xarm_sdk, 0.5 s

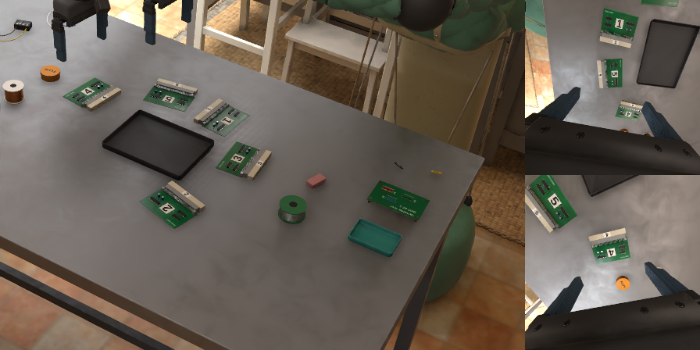R 849 -502 122, 0 0 -100, 100 -4 0, 110. L 749 -349 182, 0 1 -100, 100 -1 0, 110. Camera 2033 610 1153, -67 -36 -65, -54 83 10
right.set_servo_cartesian([848.8, -502.1, 121.5, -180.0, -0.1, 87.8])
right.set_gripper_position(848)
left.set_servo_cartesian([749.2, -348.7, 181.6, 180.0, -0.3, 89.4])
left.set_gripper_position(847)

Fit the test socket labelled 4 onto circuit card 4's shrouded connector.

finish()
